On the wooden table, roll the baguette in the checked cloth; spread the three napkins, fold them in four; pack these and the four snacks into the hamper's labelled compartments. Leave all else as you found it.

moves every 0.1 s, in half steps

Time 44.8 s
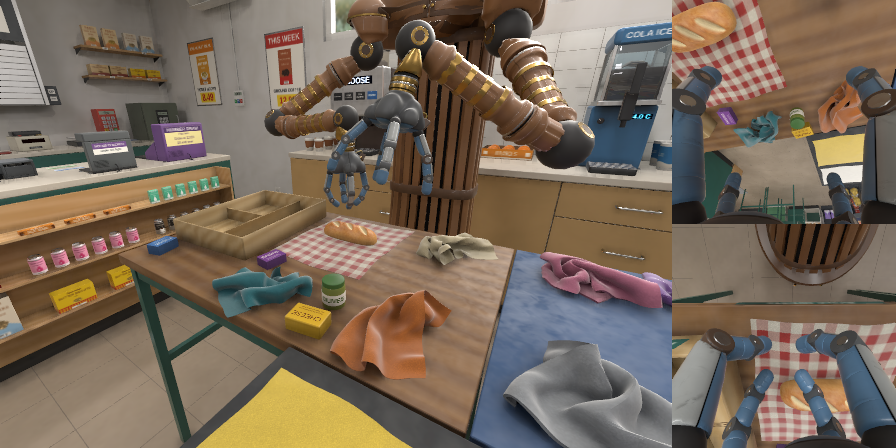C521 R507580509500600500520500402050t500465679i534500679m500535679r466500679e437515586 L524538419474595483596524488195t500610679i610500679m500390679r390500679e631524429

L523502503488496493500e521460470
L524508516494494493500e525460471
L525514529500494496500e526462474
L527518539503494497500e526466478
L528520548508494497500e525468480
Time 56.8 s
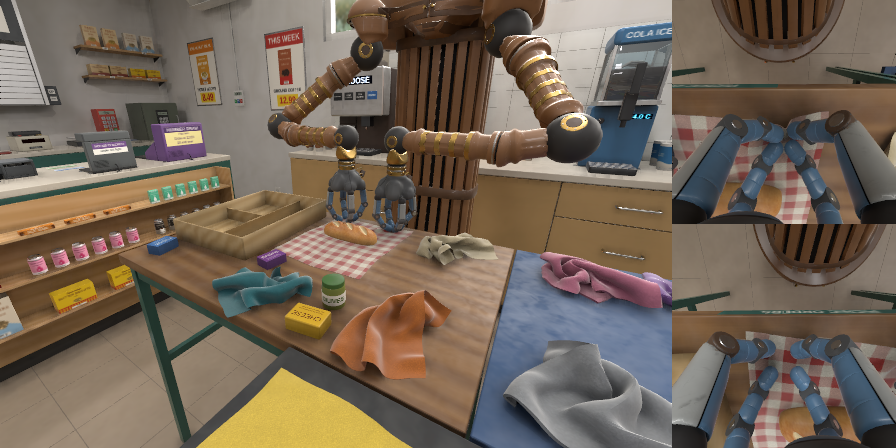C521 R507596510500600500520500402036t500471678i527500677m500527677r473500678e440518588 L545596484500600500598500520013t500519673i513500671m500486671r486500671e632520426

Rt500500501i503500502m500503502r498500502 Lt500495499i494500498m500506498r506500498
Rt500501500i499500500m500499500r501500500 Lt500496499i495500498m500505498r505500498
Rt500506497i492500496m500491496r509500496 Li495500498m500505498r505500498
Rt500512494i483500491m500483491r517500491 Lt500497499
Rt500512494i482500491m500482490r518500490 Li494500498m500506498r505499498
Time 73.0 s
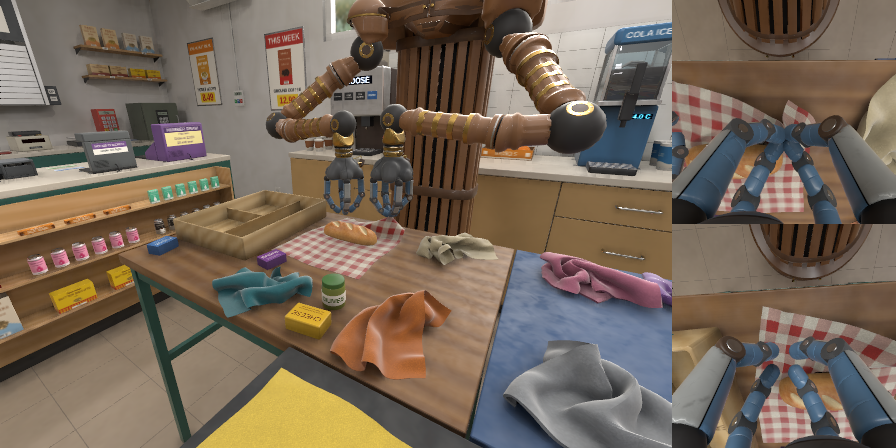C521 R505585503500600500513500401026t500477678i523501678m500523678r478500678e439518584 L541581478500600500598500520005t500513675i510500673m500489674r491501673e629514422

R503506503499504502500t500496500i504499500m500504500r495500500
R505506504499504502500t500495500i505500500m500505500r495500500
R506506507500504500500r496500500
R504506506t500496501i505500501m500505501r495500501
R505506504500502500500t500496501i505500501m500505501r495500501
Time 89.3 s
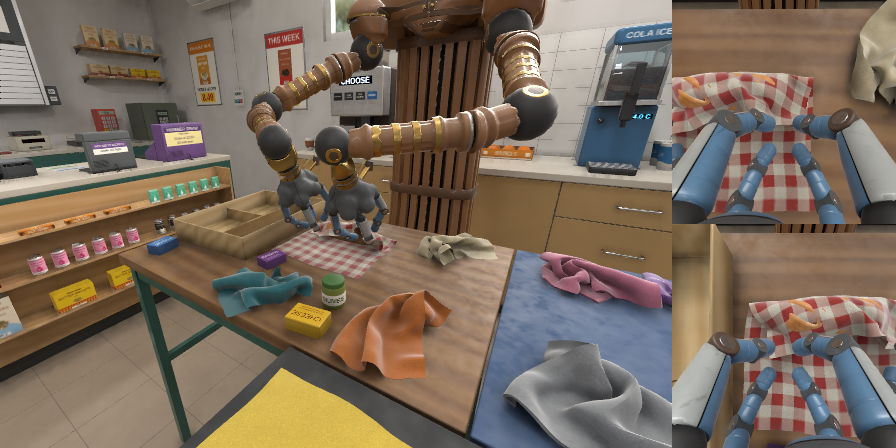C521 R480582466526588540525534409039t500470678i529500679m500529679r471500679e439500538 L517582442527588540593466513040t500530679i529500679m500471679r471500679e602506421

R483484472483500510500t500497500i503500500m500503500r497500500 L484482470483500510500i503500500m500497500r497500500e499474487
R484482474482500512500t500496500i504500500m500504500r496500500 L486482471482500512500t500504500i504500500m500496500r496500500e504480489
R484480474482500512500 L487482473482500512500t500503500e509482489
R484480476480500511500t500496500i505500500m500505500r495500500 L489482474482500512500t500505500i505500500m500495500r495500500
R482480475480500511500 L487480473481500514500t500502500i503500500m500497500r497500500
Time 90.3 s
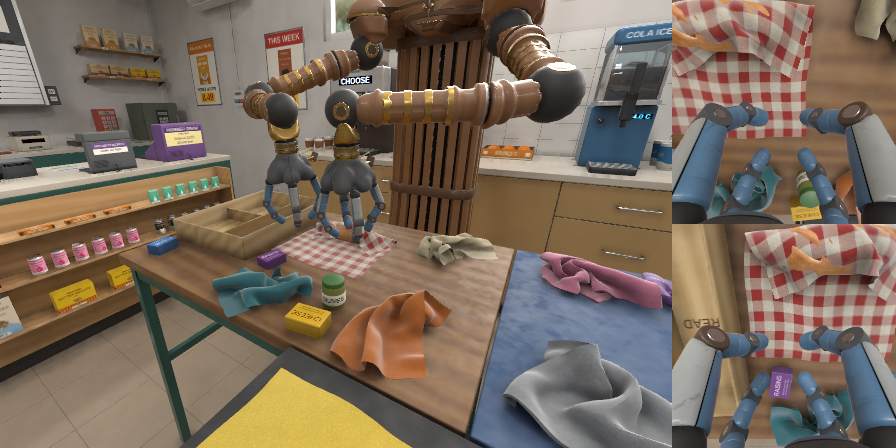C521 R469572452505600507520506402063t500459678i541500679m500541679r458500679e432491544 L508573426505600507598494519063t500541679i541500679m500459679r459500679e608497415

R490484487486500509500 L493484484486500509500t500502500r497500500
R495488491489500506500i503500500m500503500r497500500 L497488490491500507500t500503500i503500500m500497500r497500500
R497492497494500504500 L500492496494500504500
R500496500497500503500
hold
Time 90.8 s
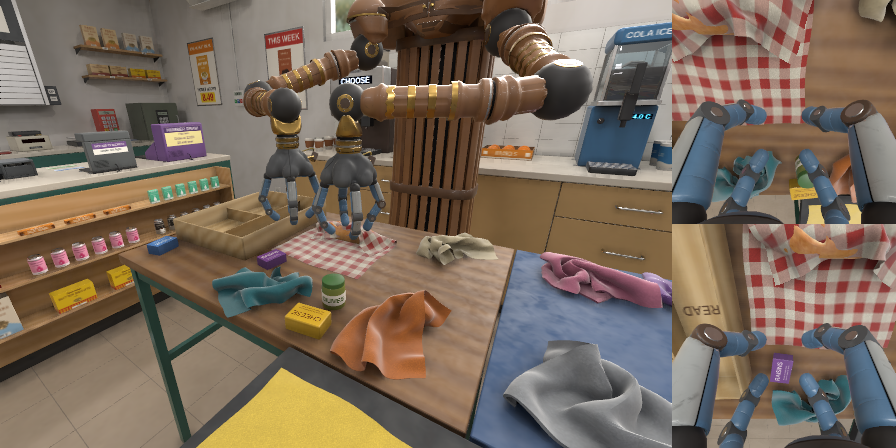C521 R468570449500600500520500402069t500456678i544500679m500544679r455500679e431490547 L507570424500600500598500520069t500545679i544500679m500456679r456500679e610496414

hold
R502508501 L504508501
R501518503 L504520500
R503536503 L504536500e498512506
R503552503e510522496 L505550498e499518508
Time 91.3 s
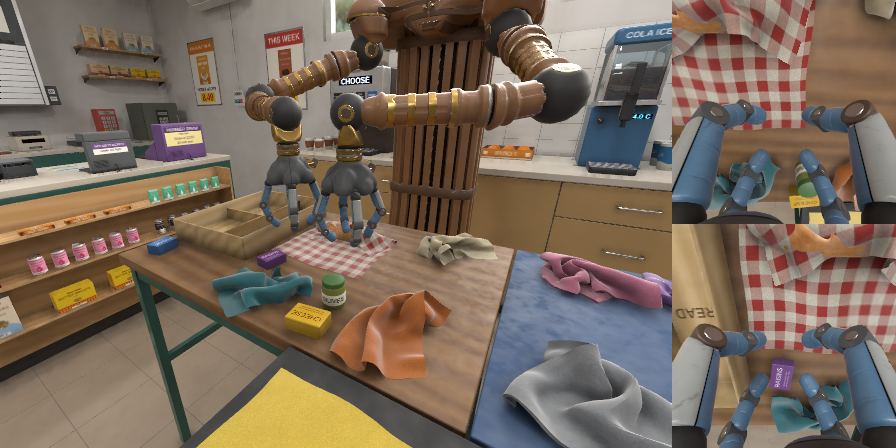C521 R468577450500600500520500402069t500456678i545500679m500545679r455500679e432493547 L507577423501600500598499520069t500545679i544500679m500456679r456500679e611497415

R503560503e513526494 L506560496e500526511
R501560503e514528497 L508562497e499528513
R503554503e514528497 L507554499499500502500e499526513
R503544503e512522496 L504544500e497520512
R503532503 L504532501
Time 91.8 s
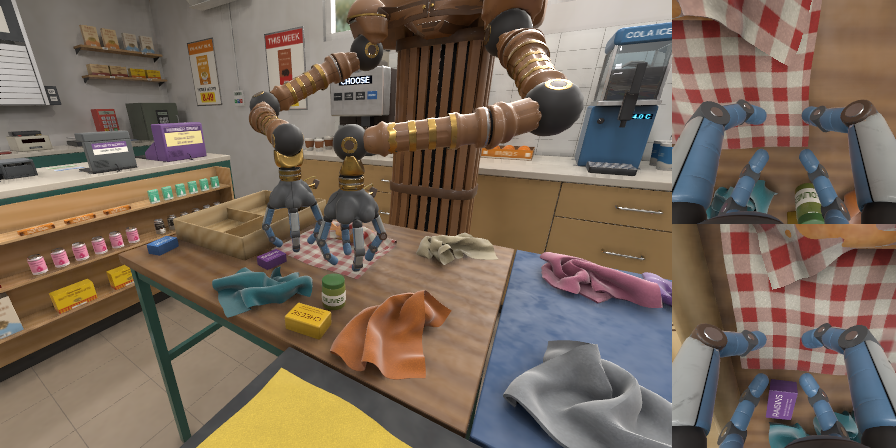C521 R468591450500600500520500402069t500456678i545500679m500545679r455500679e435499547 L508591422500600500598500520069t500545679i544500679m500456679r456500679e611504418

R502522501 L504522501
R502516501 L503516499
R501512503 L502512501
R501506503 L501506503
R502502501 L502502501
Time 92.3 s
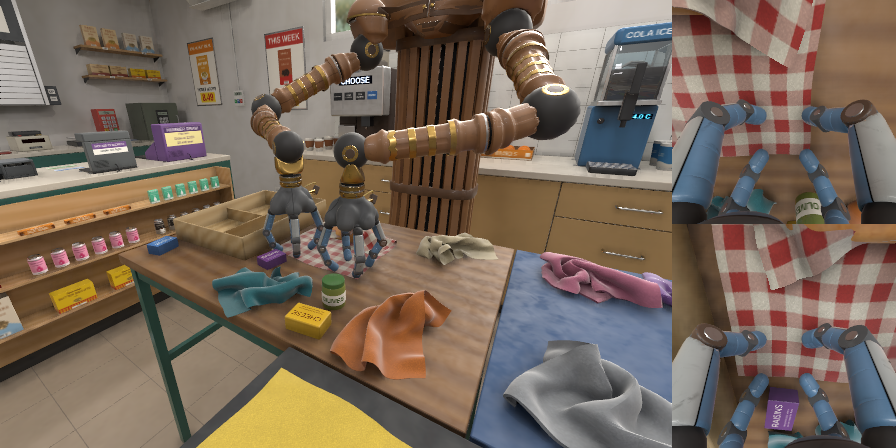C521 R468596450500600500520500402069t500456678i545500679m500545678r455500678e436502547 L508596422500600500598500520069t500545679i544500679m500456678r456500679e611506419

R502502501 L502504501
hold
Rr500500501 Lm500499500
Rm500500501 Li501500500m500499501
Ri500501501
Rm499501501
Rt500502500i498500500m499498500r502500500 Lt500498500i498500500m500501500r502500500
R504502501t500503499i495500498m499494498r506500498 L501502503t500497499i496500499m500504499r505500499
R506504502t500508498i488500496m500487496r513500496 L500502504t500491497i487500496m500513496r513500496
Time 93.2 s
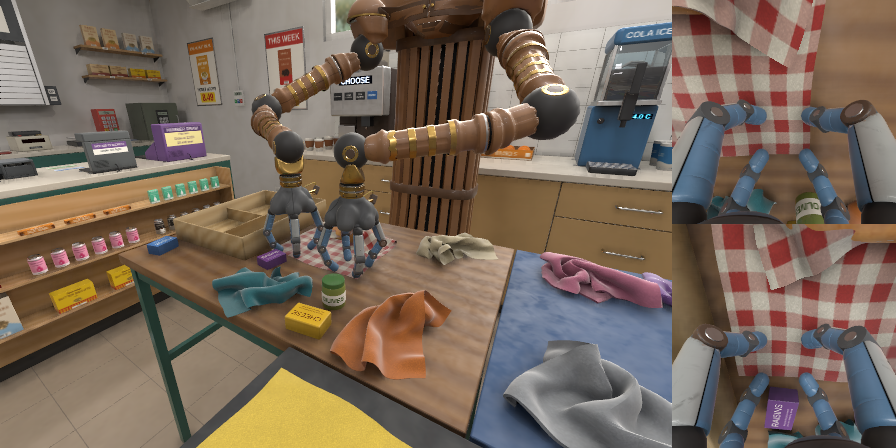C521 R468596450500600500520500402066t500457678i543500678m500543679r458500679e436502547 L508596422500600500598500520067t500543678i543500678m500457678r457500678e611506419

R506502500t500503500i497500500m500497500r503500500 L500502506t500486495i480500492m500521492r521500492
R506500500t500502500i496500499m500496499r504500499 Lt500487495i481500492m500520492r519500492
R508500501t500507498i489500497m500490497r510500497 L500498504t500490497i487500495m500513495r513500495
Rt500513495i481500492m500481492r519500492 L500498506t500494499i493500499m500507499
R506498500 Lt500496500i496500500m500504500r504500500
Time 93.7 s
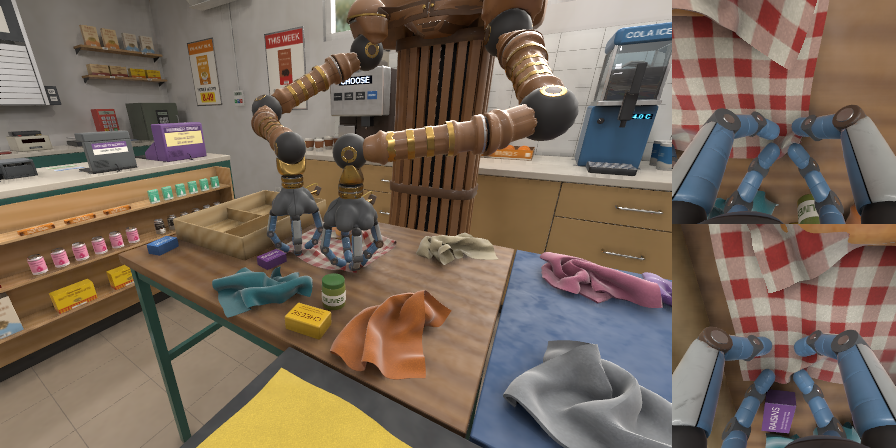C521 R469596450500600500520500402040t500468675i528500674m500528674r473500674e436502547 L507596423500600500598500520027t500526673i521500670m500480670r480500670e610507419

R506498500t500508497i489500496m500489496r511500496 L500498504t500496500i496500500m500504500r504500500
Rt500505499m500495499r505500499 L500498504t500496499i496500499m500505499r504500499
R506498502t500492506i512500509m500512509r488500509 L500498506t500496499i496500499m500505499r505500499
Rt500492507i512500509m500512509r487500509 Lt500496499i496500499m500504499
R504498500t500495505i508500507m500507507r492500507 L499498504i496500500m500503500r504500500
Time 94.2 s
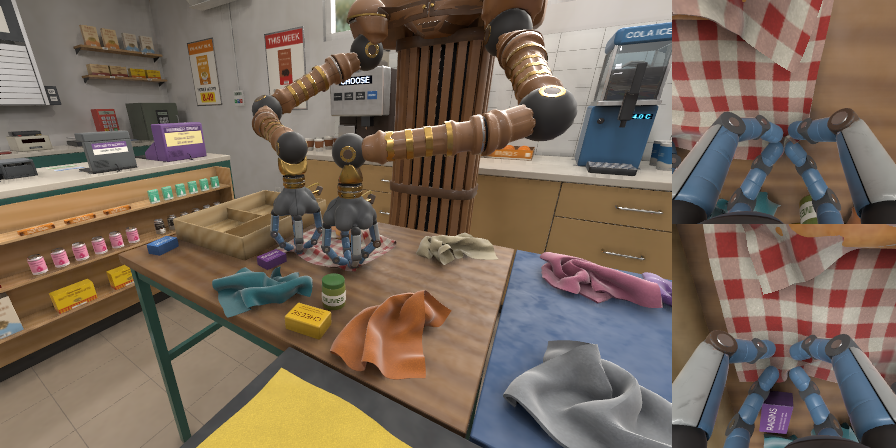C521 R470596450500600500520500402036t500470677i527500677m500526677r474500677e437503546 L507596424500600500598500520015t500520672i515500669m500486670r485500670e610507419

R506498500t500501502m500501502 L499500504t500497500m500503500r503500500
Rt500504501i497500501m500497501r503500501 L500500506t500497500i497500500m500503499r503500499
R506502502t500505500r503500500 Lt500497500i497500499m499504499r504500499
R506502500t500505498i492500497m500492497r508500497 L500498504t500497500i496500499m499505499r505499499
R506502500t500511495i484500492m500483492r517500492 L499498504t500497500m499505498
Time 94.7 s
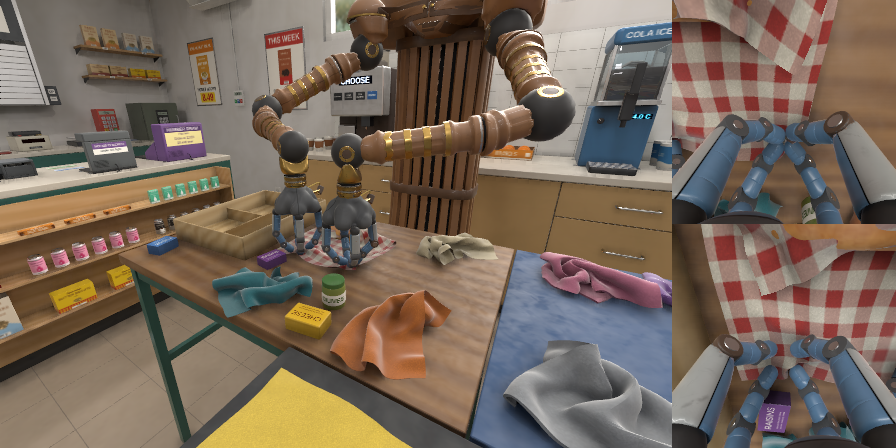C521 R471596450500600500520500402029t500475678i524500678m500523678r476500679e437503546 L507596425500600500598500520010t500517672i512501670m501487671r487501671e609507420

R506502500t500514492i478500488m500478488r522500488 L499498504t500497499i496499499m499506497r506499497
Rt500511494i484500491m500484491 L500498504t500496499i496499499m499507497r507499497
R506498502t500506497i490501495r511501494 L500498504i496499499
R506498502 L500498504t500496499
R504498500 L500500504t500495498i495500498m498508496r508499496
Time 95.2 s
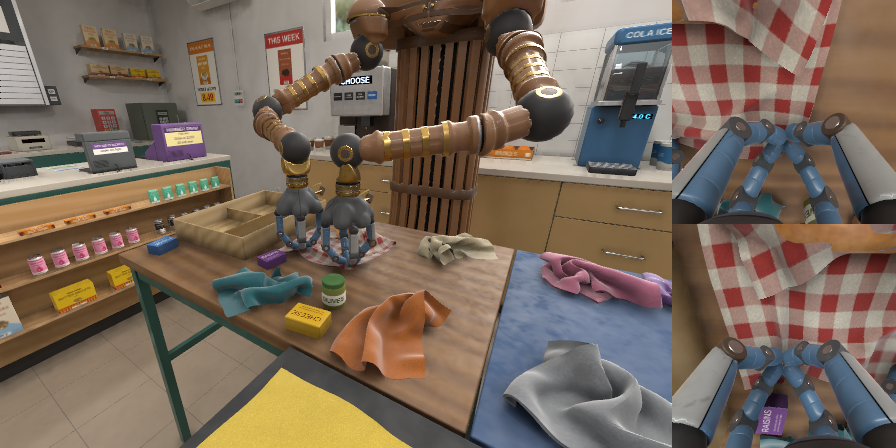C521 R472596450500600500520500402008t500485674i513499673m500512673r489497673e437503546 L506596426500600500598500520008t500515674i510500671m502488672r488501672e609507420

Ri490501495m500489495
R502498501m500489494r509503495 Lt500495497m499509495r509499495
Rt500505497i489501494 L502498501t500494497i495499497
Rt500506497m500488493r509503495
hold
Lm498510495
Rr510503494 Li494499497r510500495
hold
Lt500494497
Lm499510494
Lt500493497
Li493498496r511499494
Lm498511493
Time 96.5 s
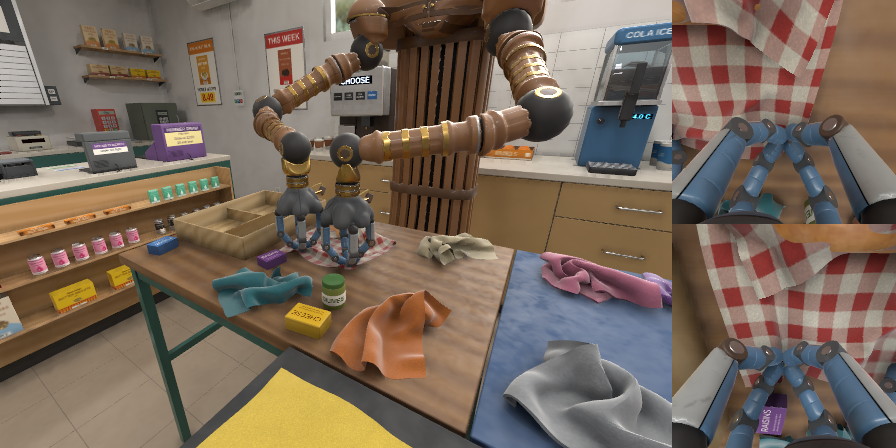C521 R472596449500600500520500402008t500485674i512499674m500513674r490497673e437503545 L506596426500600500598500520006t500514675i509501671m502488673r488500673e609507420

Lt500493496m498512494
Li493499496
R502496501 L501498503
R501492503 L501494503t500493496r512500494
R503484503 L503486503m498512493
R502478505 L505478504
R504472506e493484497 L508470507t500492496i493498496r512500493e499486491
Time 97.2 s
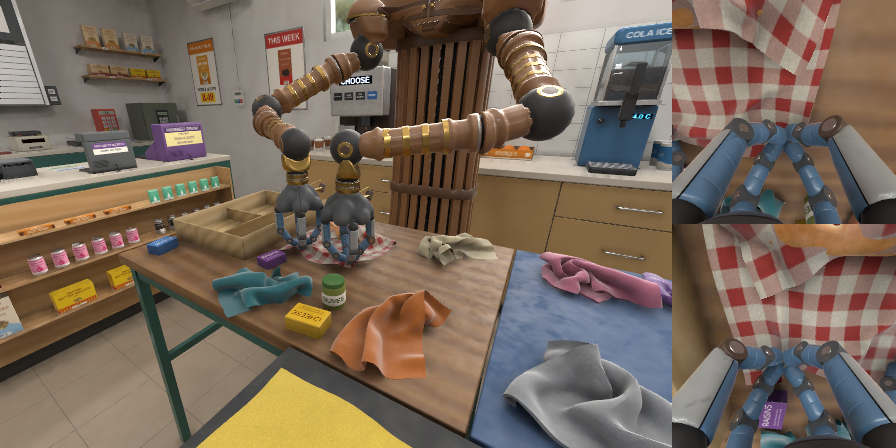C521 R472593450500600500520500402008t500485674i512499674m500513674r490497673e436502546 L506593427500600500598500520006t500514675i508502671m502489674r488500674e609506419

R505466509 L509466510
R507464509 L508466512
R507466509 L508468512i492499496m498513492r513500493
R508468512 L508468512
R509468514 L509468514t500492495
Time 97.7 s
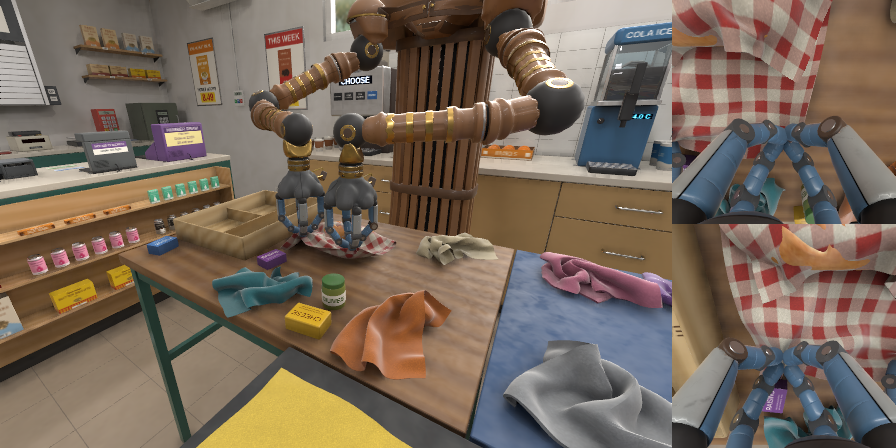C521 R474584452500600500520500402008t500485674i512499674m500513674r490497673e434498548 L508584430500600500598500520006t500514675i508502672m502489674r488500674e611503417

R512470518 L513468516t500491495
R514470519 L514470519
R514472519 L513472520e500486494
R515474521 L515474521i492498495r514500492
R516476524500500500500e493488506 L517476522
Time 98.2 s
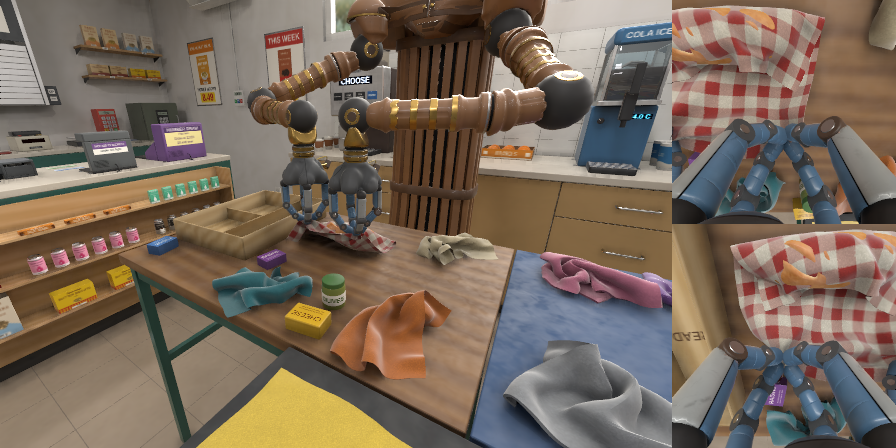C521 R477576457500600500520500402008t500485674i512499674m500513674r490497673e432496551 L511577434500600500598500520005t500514676i508502672m502489675r488500675e614500415

R516478524497500501500 L516478524497500501500
R518480525 L516480526m498514492
R519480527497500501500 L519482529497500501500
R519482529497500503500 L521482528497500503500
R520484530497500503500 L521484528495500502500i491498495
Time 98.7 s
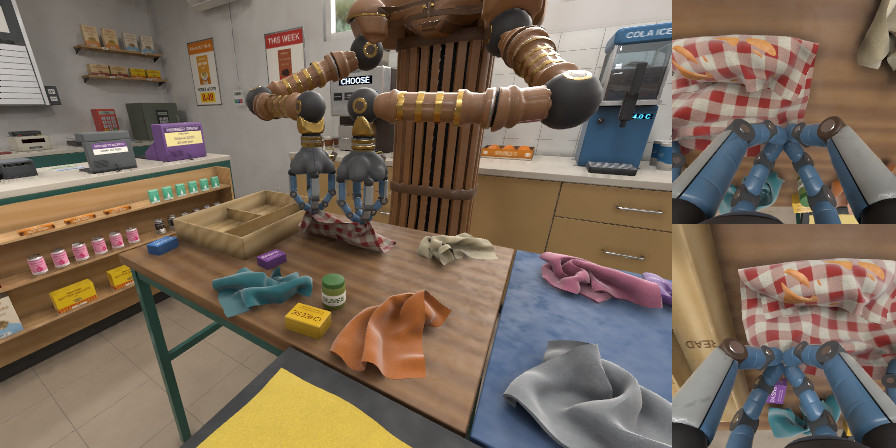C521 R482571464498600496520497402008t500485674i512499674m500513674r490497673e430494556 L516571441498600497598503520005t500514676i508502672m502489675r488500675e618501415

R520488530497500503500 L520488530495500502500
R520492530497500503500 L520492532497500503500
R520496530494500504500 L520496530494500504500t500490495e509502499
R522498530491500505500e497502518 L520498530491500505500e509500499
R521500532491500507500 L520500532491500505500e508504501
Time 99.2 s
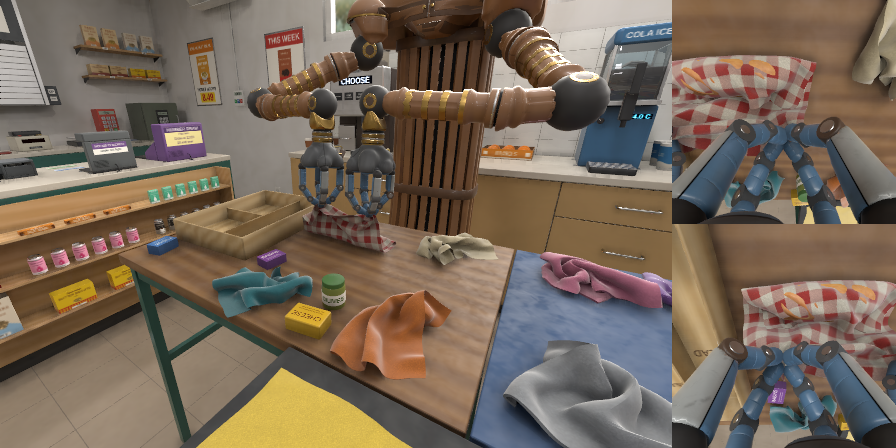C521 R487569472494599491520492402008t500485674i512499674m500513674r490497673e429495562 L521569449494599491598508519005t500513676i507501672m502489675r488500675e621501415

R521502532491500507500 L523502533491500505500t500490494i491499494m498515491r515500491
R522502530491500507500 L521502532489500506500i490499494
R522502530491500507500 L521502532489500506500
R520504530489500506500 L522504530489500506500
R519506529488500508500 L520504530488500508500
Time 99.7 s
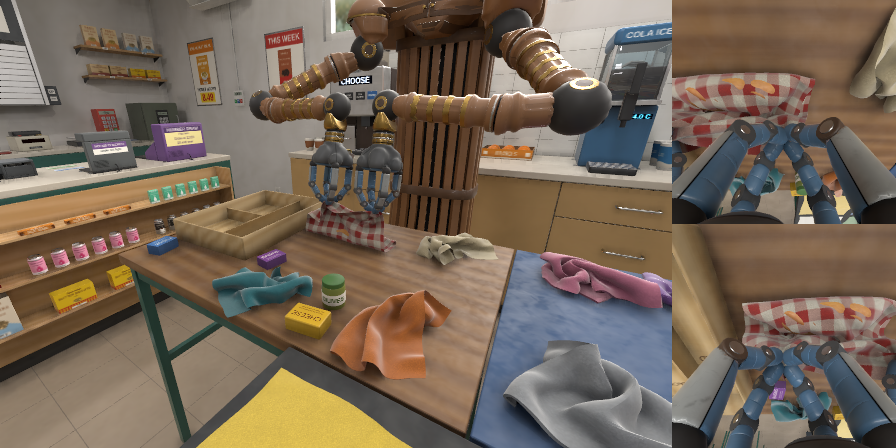C521 R492570480487597481521483404008t500485674i512499674m500513674r490497673e429498568 L526570457487597481597516518005t500513676i507501673m502489675r488499675e623504416

R520510530488500508500t500506497 L519508529488500508500
R520514530487500510500 L519514529486500507500
R519518529487500510500 L519520527486500507500
R519522527488500508500i488501494m500487493 L519522527486500507500
R518524525488500508500 L518524525488500508500
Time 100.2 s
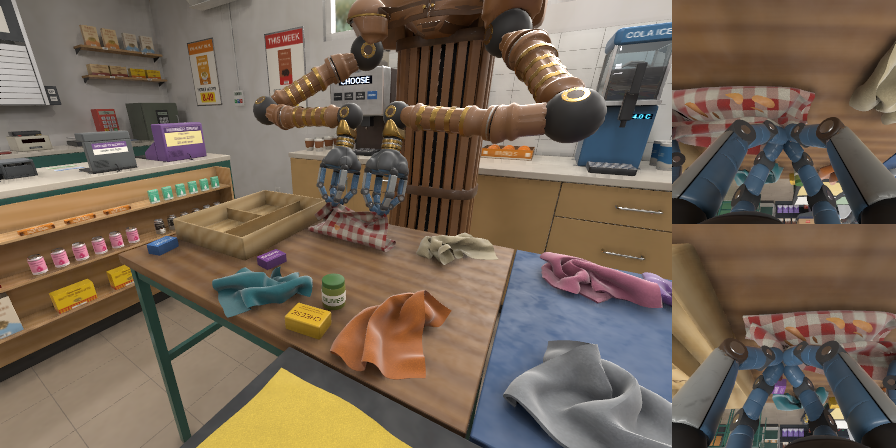C521 R497575487479593469523474406008t500485675i512499674m500513674r490497673e431503573 L531575464480593469595526516005t500513676i507501673m502489675r488499675e624509418

R515524521488500508500t500507496i488501493 L517524522488500508500e495510507
R514524519488500508500r511503494 L515526521488500508500
R514526519488500508500 L513528520488500508500
R512528518489500506500e506512507 L512528518489500506500
R509526514491500505500 L510524513491500505500
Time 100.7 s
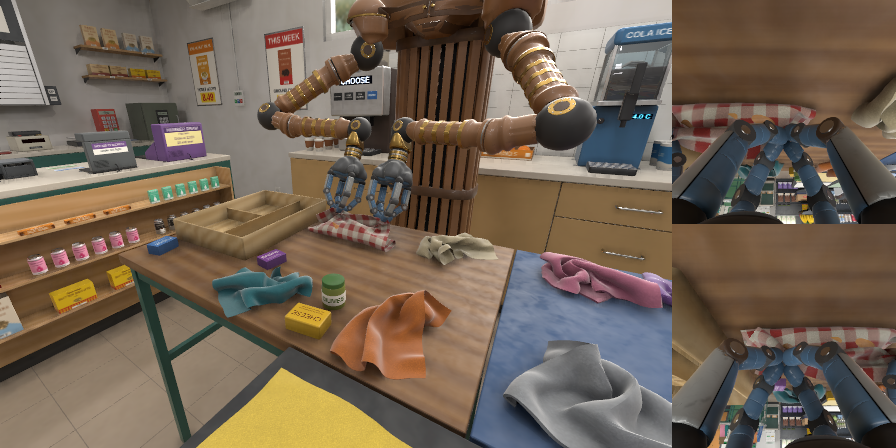C521 R500582492473587459525465410008t500485675i512499674m499512675r490497673e433508577 L534582469473587459593535512005t500513676i507501672m502489675r488499675e622513421

R509518510494500504500 L507518509494500504500
R506512507497500503500 L506512507497500503500
R505506504 L505508504497500501500
hold
hold
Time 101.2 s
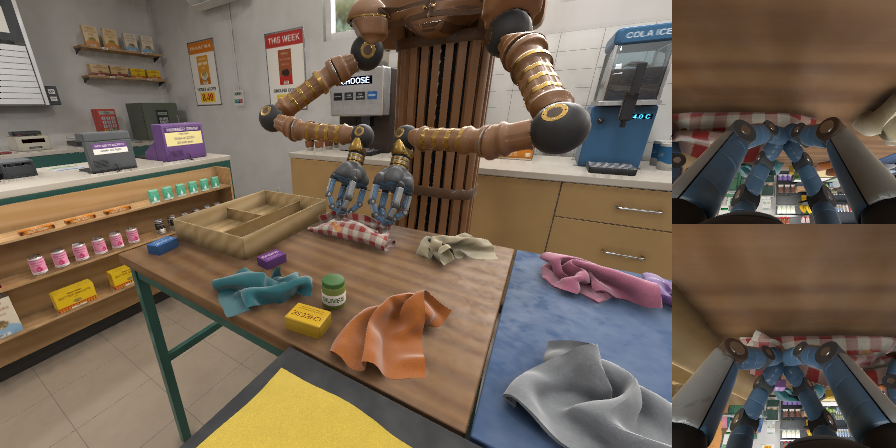C521 R501585493471585456526463411008t500485675i512499674m499512675r490497673e434510577 L535586470471585456592537511005t500513676i507501672m502489675r488499675e621515422

hold
L502498501
hold
R501500503 L504500501
R502502505 L505502504
R503506510 L506506507
R504508512 L510508508
R506510513m500486492 L511510511
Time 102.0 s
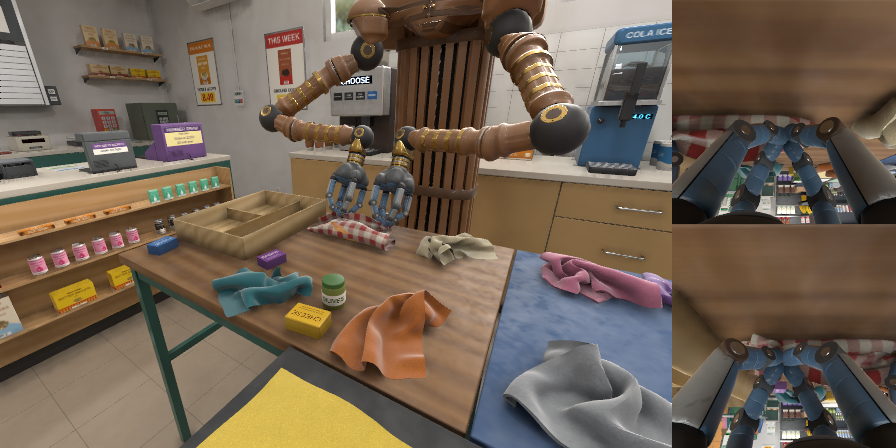C521 R501587495471585456526463411007t500485674i512499674m500512675r490497673e434510578 L536587472471585456592537511005t500513676i507501672m502489675r488499675e622515423

R506512511 L511512511
R506514511 L509514510
R506514511 L507514509
R507512509 L507514509
R507512509 L507512509
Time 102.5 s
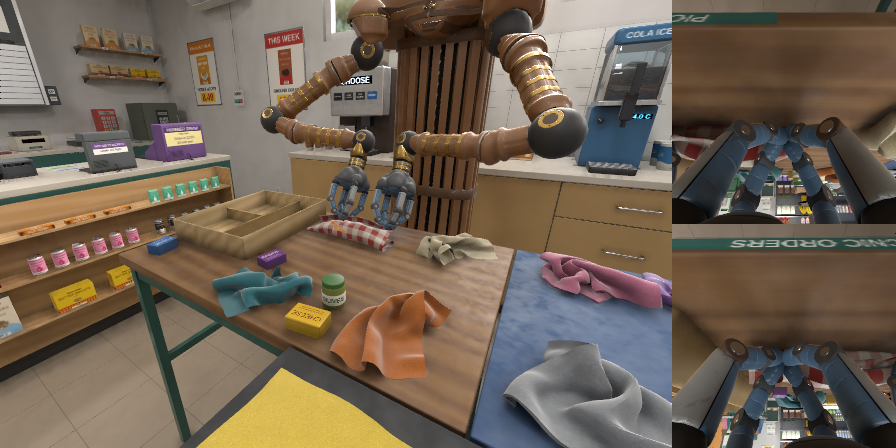C521 R503591498471585456526463411007t500486674i511498674m499512675r490497673e435512579 L538591474471585456592537511005t500513676i507501672m502489675r488499675e622518424

R504508506i488502493 L504508506
R503504503t500494505i509502505m501508505r490503506 L503504503
Rt500496505m501508505
Rt500498503m501507503
Rt500504501m500503501
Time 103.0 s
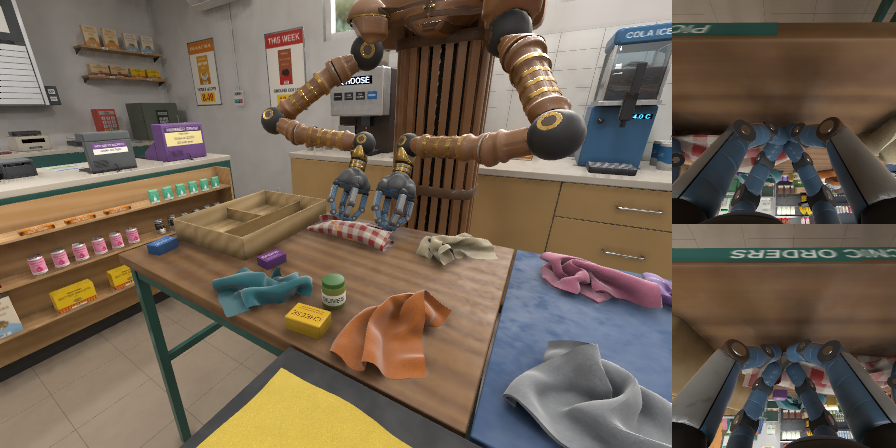C521 R503592498471585456526463411018t500482679i519500678m500519679r482500679e436512580 L538592475471585456592537511005t500513676i507501672m502489675r488499675e622518425

Rt500505500
R502500501497500501500t500505500
Rt500505500
R502498501500500500500t500505500
Rt500505500
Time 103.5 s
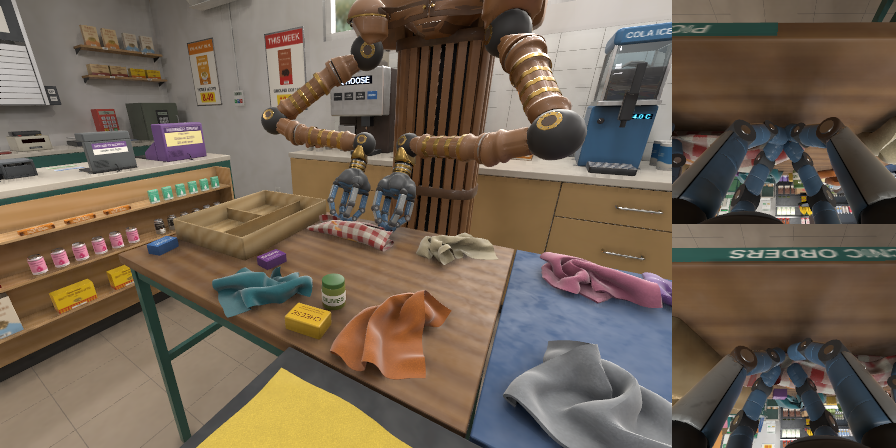C521 R503592498470585456526462411011t500489679i520500679m500520679r480500679e436512580 L539592475471585456592537511005t500513676i507501672m502489675r488499675e622518425

Rt500506500
Rt500506500
Rt500506501
Rt500505499i494500498m500494498r507500497
Rt500499499i497500498m500497498r504500498 Lt500494496i496499497m498509494r509501494
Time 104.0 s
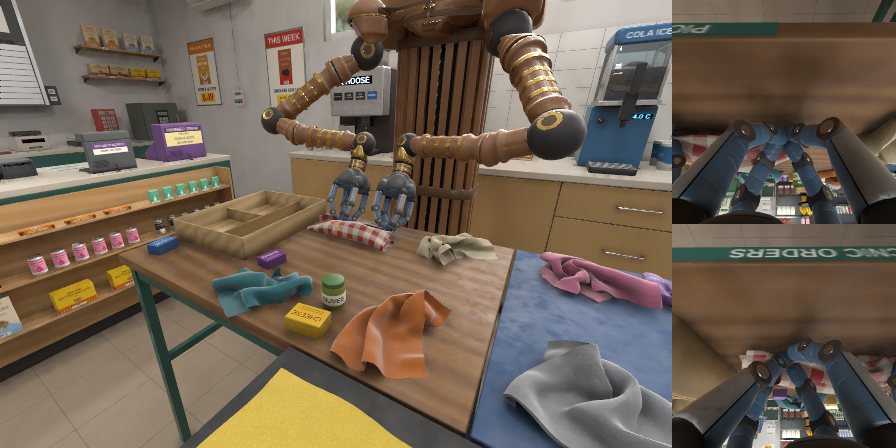C521 R503592498471585456526462411001t500498680i519500679m500519679r481500679e436512580 L538592475471585456592537511005t500513676i507501672m502489675r488499675e622518425

Rt500486500i502500499m500503499r498500499 Lt500504500i508499503m498497500r497501500
Rt500479500i508500501m500508501r492500501 Lt500511502i517499506m498487503r487501503
Rt500480500r492501501 Lt500512502i518498506m499486503r486501504
Lt500509502m500489503r488500504
Lt500503501r495500502
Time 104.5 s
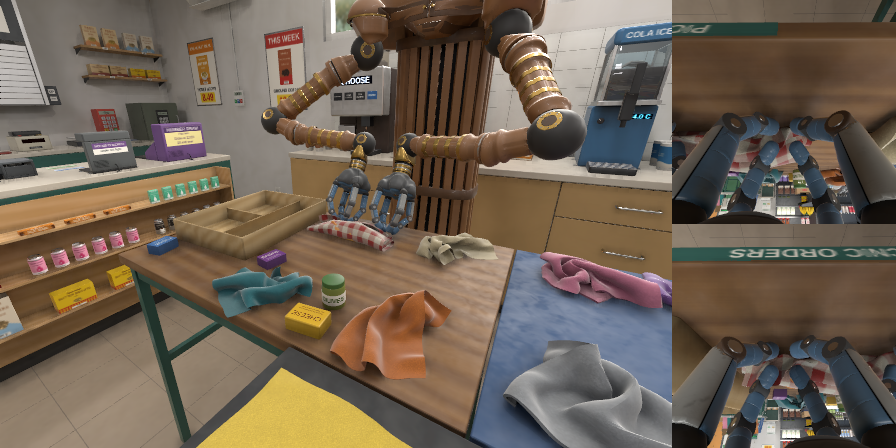C521 R503592498471585456526462411028t500477679i524500679m500524679r476500679e436512580 L539592475471585456592537511028t500524678i523500678m500477678r477500678e622518425

Ri501500500
hold
hold
R504498506503500499500 L505498504503500499500
R506498511503500497500t500498500i502500500m500502500r498500500 L510498508503500497500t500502500i502500500m500498500r499500500
R510498517506500496500 L516498515506500496500
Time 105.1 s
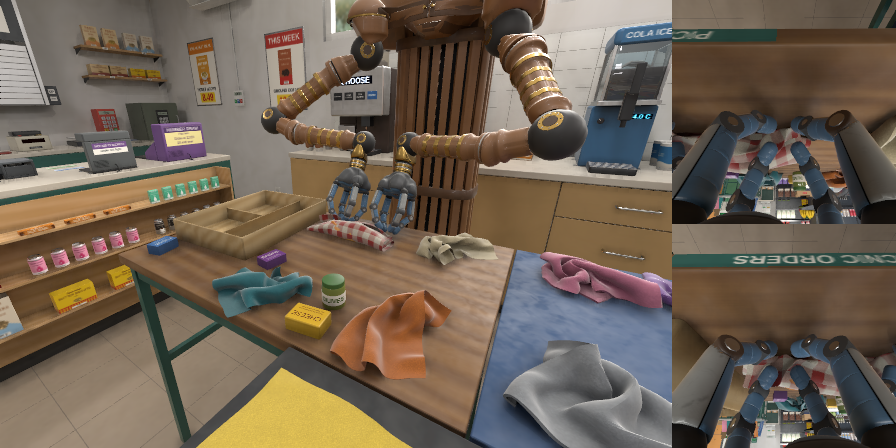C521 R504592500472586457525464410033t500474679i526500679m500526679r474500679e435512580 L540592476472586458593535512034t500527679i527500679m500473679r473500679e622518425

R514496525511500494500m500502500r498500500 L520496521511500494500t500502500i502500500m500497500r498500500
R516492526514500491500t500498500i502500500m500502500r498500500 L520494521514500491500m500498500
R514490523517500490500m500502500 L518490520517500490500t500501500i501500500
R511482520520500489500 L516480519520500489500r499500500
R510474517520500487500 L513472516520500487500
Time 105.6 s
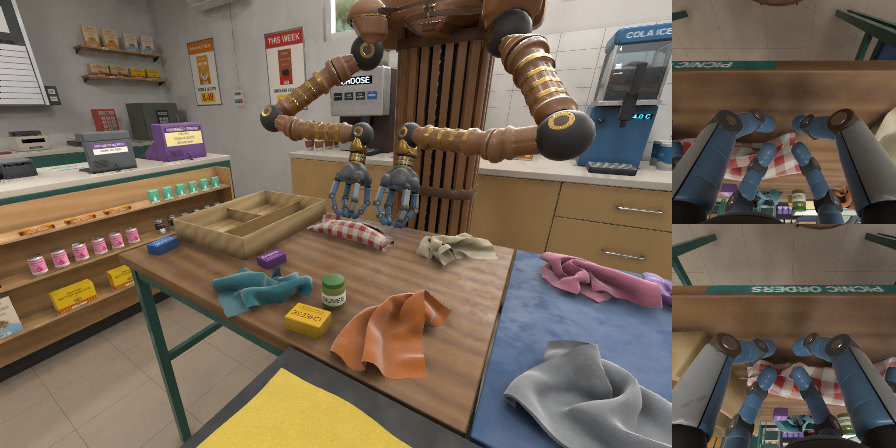C521 R508589507481594471522476406038t500471679i528500679m500529679r472500679e434510581 L545589482481594472596524516038t500529679i528500679m500471679r472500679e627519425

R509468510520500487500 L507468509520500487500
R505466504520500487500 L505466504520500487500e508488490
R503464499520500489500 L502466501518500488500
R500462496517500490500 L499464497515500489500
R498464495514500491500 L498466495514500491500
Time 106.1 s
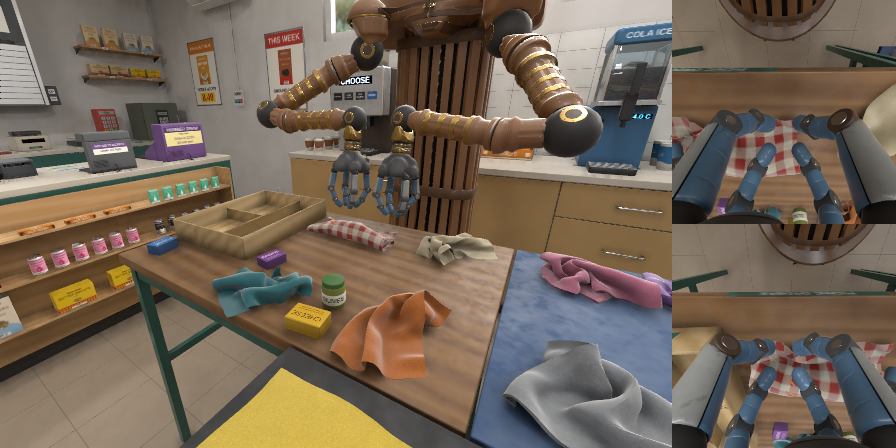C521 R508580507492599488520490403038t500471679i529500679m500529679r472500679e432506579 L545580483492599488598510519038t500529679i529500679m500471679r471500679e629517423

R498470495512500492500 L498470495512500492500
R500478496509500495500 L499478497509500495500
R501486498505500498500 L501486498505500498500
R500494500503500499500 L501494498503500499500
L502498501
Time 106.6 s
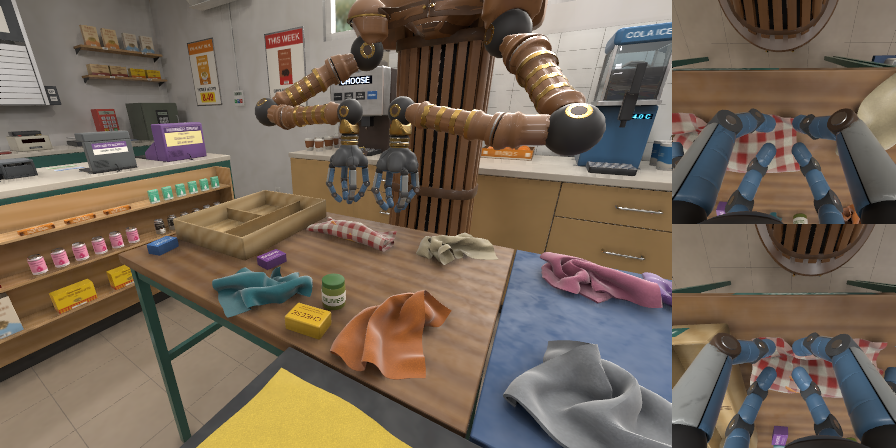C521 R508575507496600494520495402038t500471679i529500679m500529679r472500679e431504577 L545575482496600495598505520038t500529679i529500679m500471679r471500679e629515422

hold
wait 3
R503498499t500499500i501500500m500501500r499500500 L503498497
R503496499t500498500i502500500m500502500r497500500 L507494494t500501500i501500500m500499500r499500500
R501494496t500497500i503500500 L513490490
R500492494503500499500m500502500 L519486486501500498500t500501500i502500500r498500500
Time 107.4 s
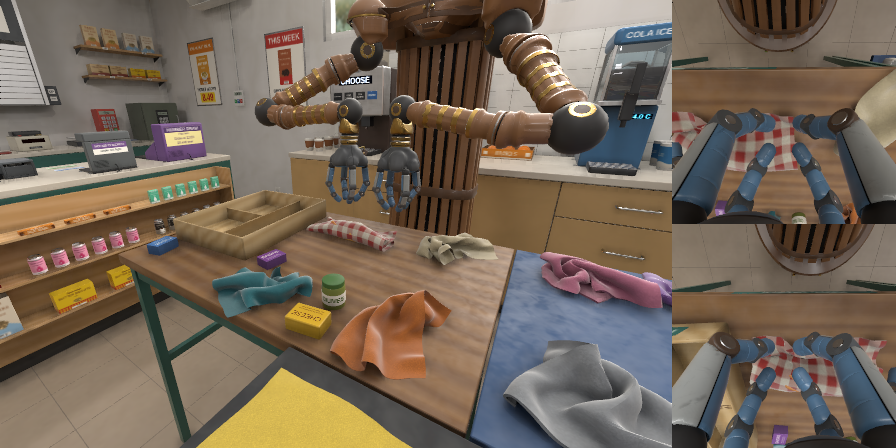C521 R508575506496600494520495402041t500469679i530500679m500530679r470500679e431504576 L546574481496600494598505520039t500529679i529500679m500471679r471500679e631515422

R501490492t500496500i504500500m500504500r496500500 L523484481503500499500t500501500m500499500
R503490488t500498500i502500500m500503500r498500500 L524482477503500499500t500502500i502500500m500498500r498500500
R503492488501500498500t500495500i505500500m500505500r495500500 L527482476
R503492488503500499500t500498500i502500500m500502500r498500500 L527482476501500498500i502500500m500498500r498500500
R501490487503500499500t500495500i506500500m500506500r494500500 L526484478503500497500t500501500e534476490
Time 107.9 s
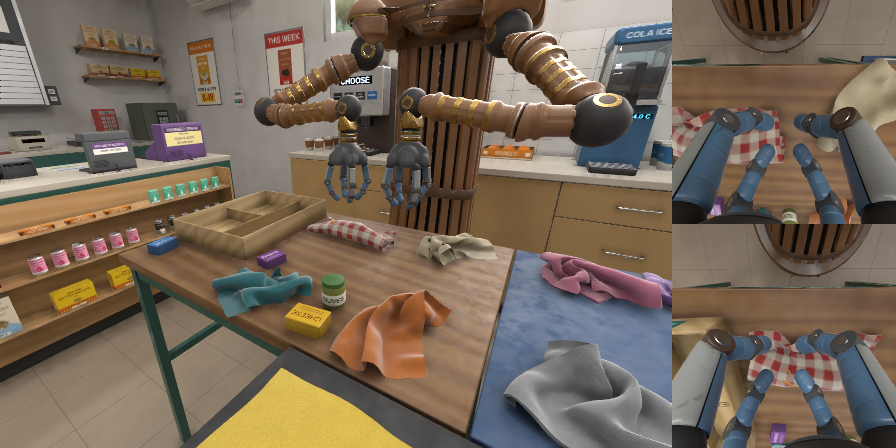C521 R508573503498600496520497402050t500465679i534500679m500535679r466500679e431504573 L552570475497600496598504520043t500531679i531500679m500469679r469500679e640510420

R501492487t500498500i502500500m500502500r498500500 L527486476t500501500m500498500
R501494487t500494500i506500500m500506500r494500500 L526486478t500501500i501500500m500499500
R503494488503500499500t500498500i502500500m500502500r498500500 L526488478501500498500t500502500i502500500m500498500r499500500
R503494488t500494500i507500500m500507500r493500500 L527490476503500499500m500499500
R502496486501500498500t500499500i502500500m500502500r498500500 L527492476503500499500t500502500i502500500m500498500r498500500
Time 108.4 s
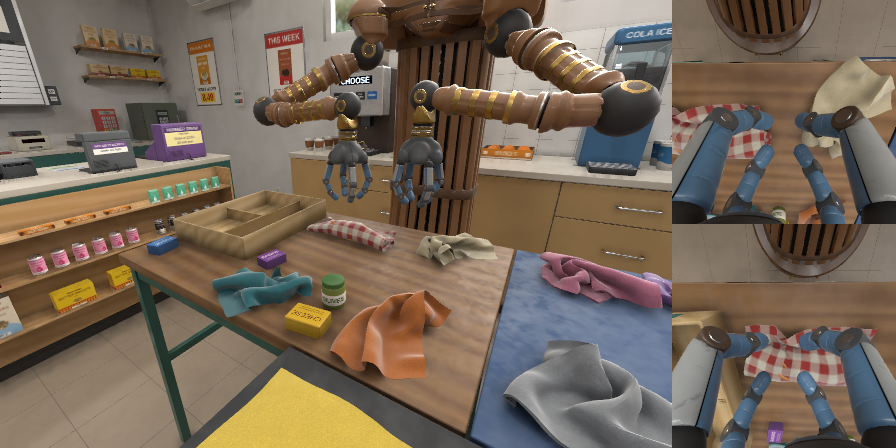C521 R508571500499600498520499402061t500459679i540500679m500540679r460500679e431503569 L559567468498600498598502520047t500533679i533500679m500467679r467500679e651505418

R502496486501500498500t500494500i507500500m500507500r493500500 L526492478501500496500m500499500
R501496487503500499500t500498500i502500500m500502500r498500500 L528494479t500501500m500499500r498500500
R501498487t500493500i507500500m500507500r493500500e499494480 L528498479503500499500m500499500
R502498486t500499500i502500500m500502500r498500500 L528500479t500501500i501500500
R502498484500500500500t500494500i507500500m500507500r493500500 L529500477m500499500
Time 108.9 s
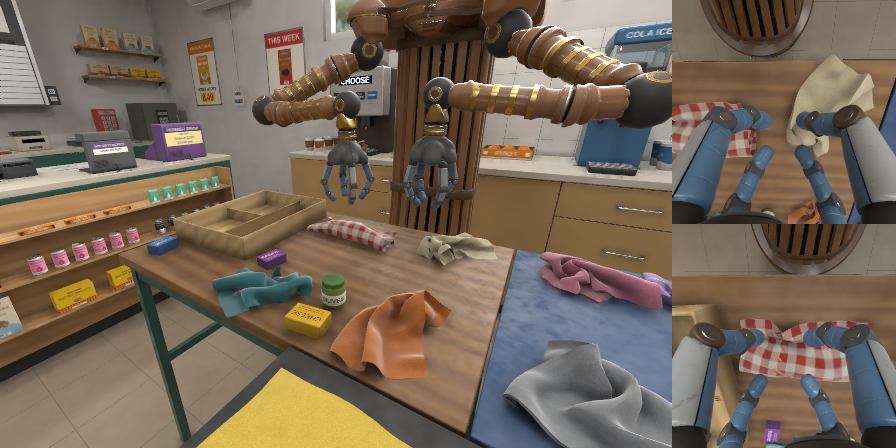C521 R508571495500600500520500402077t500452679i548500679m500548679r452500679e431503565 L567566461500600501598500520050t500535679i535500679m500465679r465500679e662501419

R502498486t500499500i502500500m500502500r498500500 L529498477t500501500i501500500m500499500r499500500
R502500486t500493500i507500500m500507500r493500500 L526498478i501500500
R500500483t500498500i502500500m500502500r498500500 L526500478t500501500i501500500m500499500r498500500
R502500484t500494500i506500500m500506500r494500500 L528500479i501500500m500499500
R502500484t500499500i502500500m500502500r498500500 L528498479t500501500i501500500m500499500
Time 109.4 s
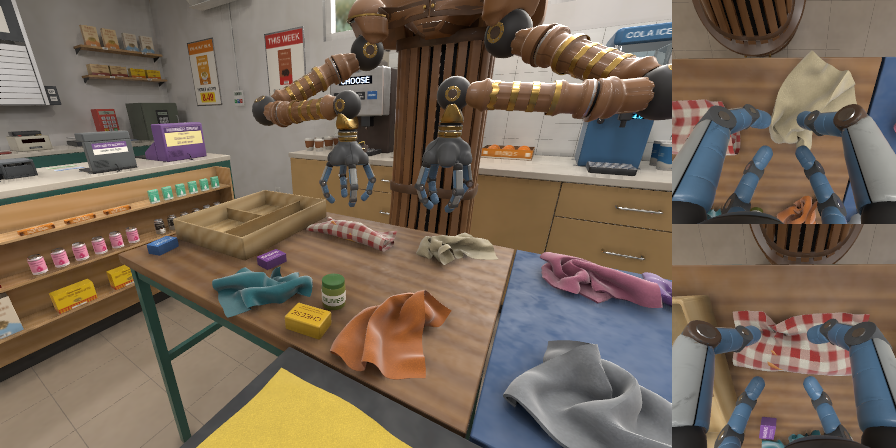C521 R508571490500600500520500402088t500446679i554500679m500554679r446500679e432503561 L574566454500600501598500520053t500536679i536500679m500464679r463500679e673497421

R502502484t500494500i507500500m500507500r493500500 L528500479i501500500m500499500e534478507
R502502484t500498500i502500500m500502500r498500500 L528500479t500501500i501500500m500499500
R503500482t500493500i506500500m500506500r494500500 L529500477i501500500m500499500
R501502481t500498500i501500500m500501500r499500500 L528500479
R501502481t500494500i507500500m500507500r493500500 L528502479
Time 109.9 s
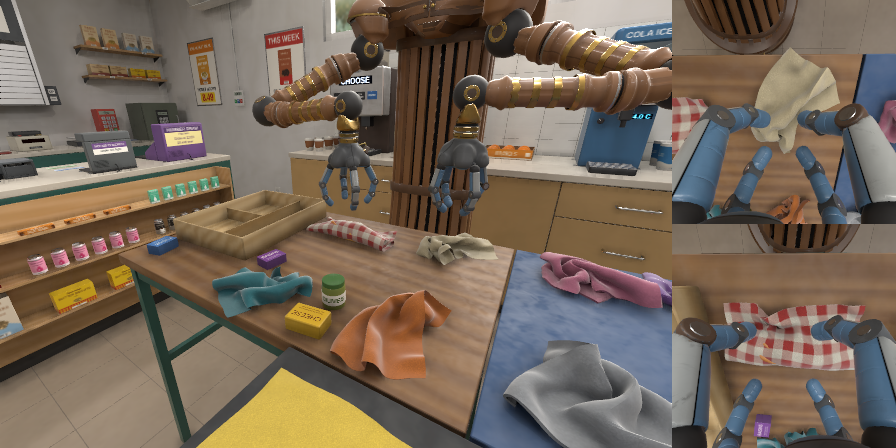C521 R508571484500600500520500402101t500439679i560500679m500560679r440500679e434503556 L582566448500600501598500520055t500537679i537500679m500463679r463500679e683492425

R503502482t500499500i502500500m500502500r498500500 L528502479t500501500i501500500m500499500r498500500
R503504482t500494500i507500500m500507500r493500500 L530502480
R503504482t500498500i502500500m500502500r498500500 L530502480t500502500i502500500m500498500
R502504479t500493500i507500500m500507500r493500500 L530502480t500501500i501500500
R502504479t500498500i502500500m500502500r498500500 L528502479m500499500
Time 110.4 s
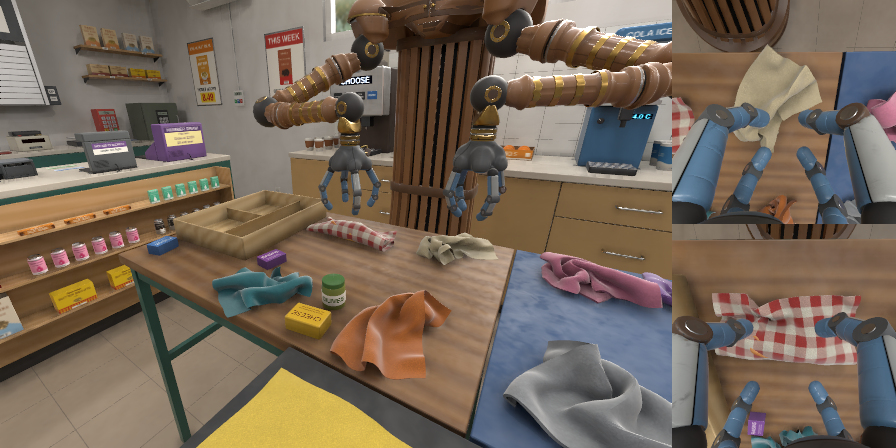C521 R509573478500600500520500402112t500434679i566500679m500566679r434500679e436504552 L590567441500600501598500520059t500539679i539500679m500461679r461500679e693488429

R503504482t500493500i507500500m500507500r493500500 L525504480
R502506486t500498500i502500500m500502500r498500500 L521504485t500501500i501500500r499500500
R502504490t500494500i506500500m500506500r494500500 L514502491
R500500496 L509500495
R498500499i504500500 L504498500
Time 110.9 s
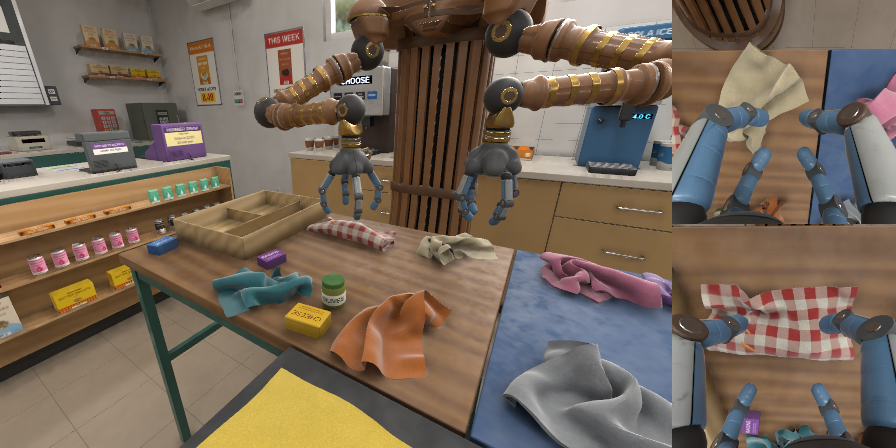C521 R510574474500600500520500402127t500426679i573500679m500573679r427500679e437504548 L595568437500600501598500520060t500540679i540500679m500461679r460500679e698486432

R499500502
hold
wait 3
R499498504
L497498503
R499500504
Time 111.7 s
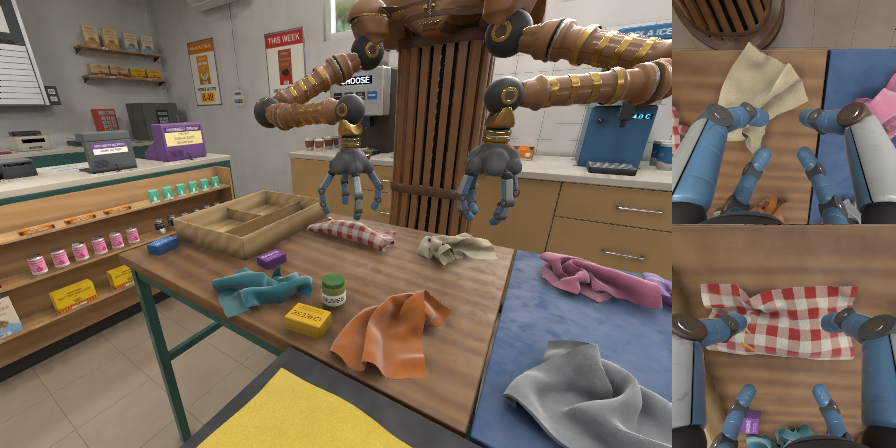C521 R509574474500600500520500402129t500425679i574500679m500574679r426500679e437504549 L595568437500600501598500520060t500540679i540500679m500461679r460500679e698486432

R499500504
hold
hold
R499506502
R499514502
R499526504500502500500
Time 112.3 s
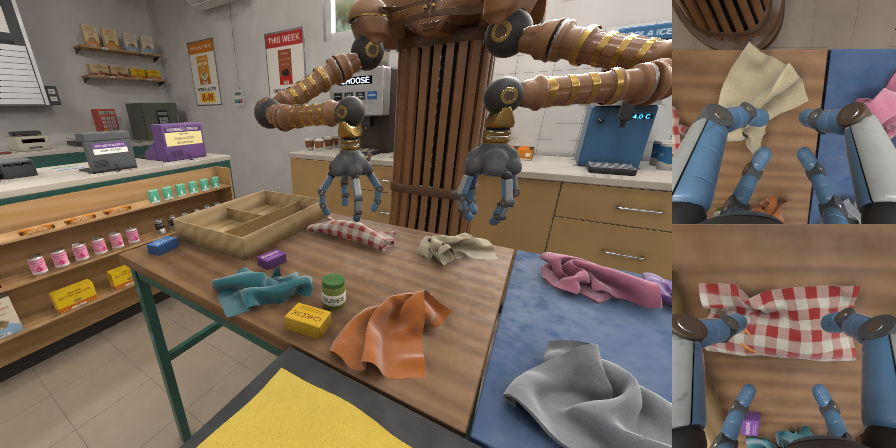C521 R509575474500600500520500402129t500425679i574500679m500574679r426500679e437505549 L595568437500600501598500520060t500540679i540500679m500461679r460500679e698486432

R499536504500504500500e505512504
R499542502500506500500e507516505
R499542502e509518506
R500538504498502499500e508516507
R501532503498502499500
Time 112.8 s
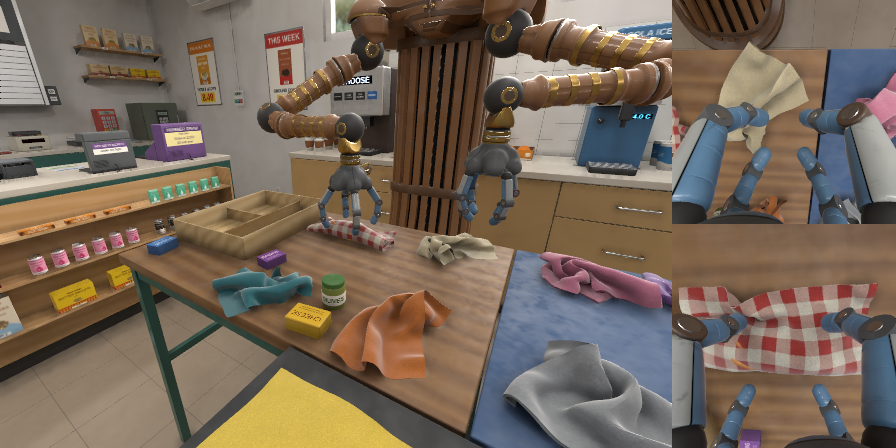C521 R509587474500600500516500401129t500425679i574500679m500574679r426500679e439509551 L595568437500600501598500520060t500540679i540500679m500461679r460500679e698486432

R501528503
R499524502
R499520504
R499514504
R501506503
